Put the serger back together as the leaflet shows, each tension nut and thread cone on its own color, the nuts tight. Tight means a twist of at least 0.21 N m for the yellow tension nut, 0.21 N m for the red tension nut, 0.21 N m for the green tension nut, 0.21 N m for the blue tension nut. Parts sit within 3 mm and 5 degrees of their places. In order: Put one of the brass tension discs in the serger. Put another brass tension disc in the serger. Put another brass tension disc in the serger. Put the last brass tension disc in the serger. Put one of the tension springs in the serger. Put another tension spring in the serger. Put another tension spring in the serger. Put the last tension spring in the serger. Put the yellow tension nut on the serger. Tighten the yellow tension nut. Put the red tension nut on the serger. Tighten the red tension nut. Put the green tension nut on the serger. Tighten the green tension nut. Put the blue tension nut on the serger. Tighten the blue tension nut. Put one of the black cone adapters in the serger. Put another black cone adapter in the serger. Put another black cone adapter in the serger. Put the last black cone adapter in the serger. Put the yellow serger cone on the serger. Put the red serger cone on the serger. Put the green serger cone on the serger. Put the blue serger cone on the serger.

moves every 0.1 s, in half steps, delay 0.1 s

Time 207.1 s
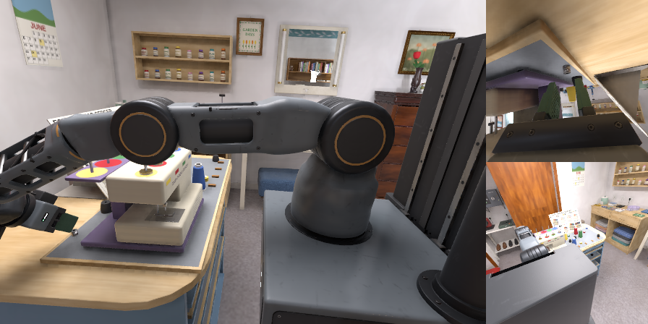C519 R396587372521571567404500529028e465522343

R498492498498498500500
R498480498494494501500
R497474496488488502500
R499478494482482503500
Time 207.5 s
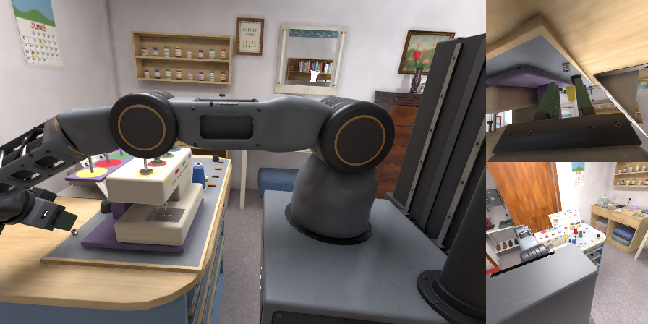C519 R396585372519572567404500528028e465518343

R500484490482482503500
R501490486484484503500
R500504488484484503500
R501514494484484503500
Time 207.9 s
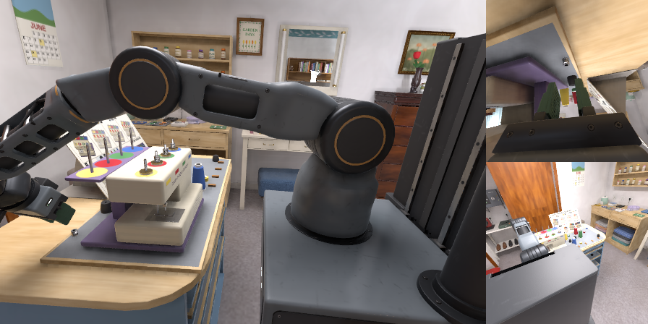C519 R396581370508581559401500514028e467502344

R500518500484486501500
R500518502488488500500
R499518506492494501500
R501516506496498501500
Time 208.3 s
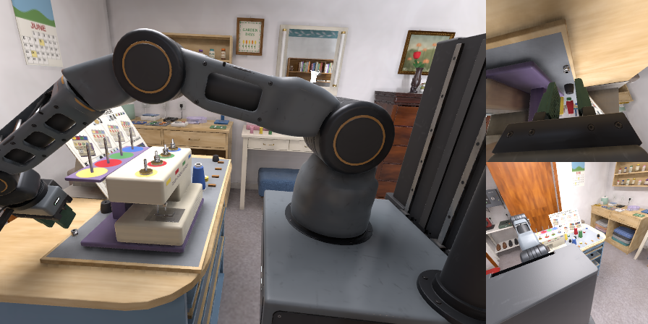C519 R396585370502586551400500504028e467500346

R499510504
R500504502
hold
hold
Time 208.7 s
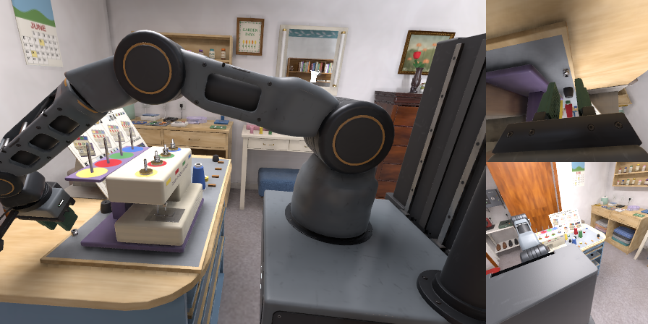C519 R396586370502587550400500504028e467500346

hold
R500520510
R502536520
R503548526
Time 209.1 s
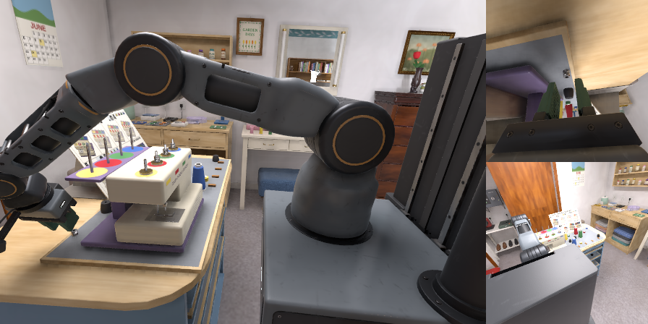C519 R397589372502587550400500504028e467502348

R502546524
R502536520
R500522512
R499510504
